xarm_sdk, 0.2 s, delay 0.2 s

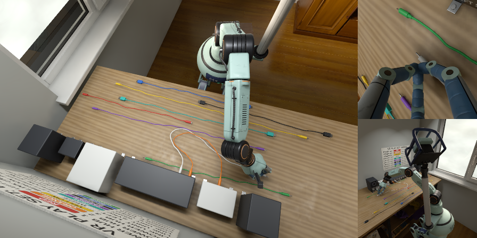R 585 306 819, -1 63 -78, 0 -78 -63, 0, tips 0 -3 145, 6 5 144, -6 5 144. Base. Camera 795 49 1649, -38 -18 -91, -31 95 -6
arm.set_servo_cartesian([584.8, 306.5, 818.9, -140.8, 0.3, 0.3])
arm.set_gripper_position(0)
arm.move_thumb(0.0, -3.2, 144.7)
arm.move_index(5.8, 4.8, 144.1)
arm.move_middle(-5.8, 4.8, 144.4)
base.move(0.0, 0.0, 0.0)

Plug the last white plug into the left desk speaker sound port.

arm.set_servo_cartesian([584.8, 306.5, 823.4, -140.8, 0.4, 0.3])
arm.move_thumb(0.0, 3.0, 143.5)
arm.move_index(-1.0, -0.1, 142.2)
arm.move_middle(2.1, -1.0, 141.7)
base.move(0.1, -0.2, 0.0)
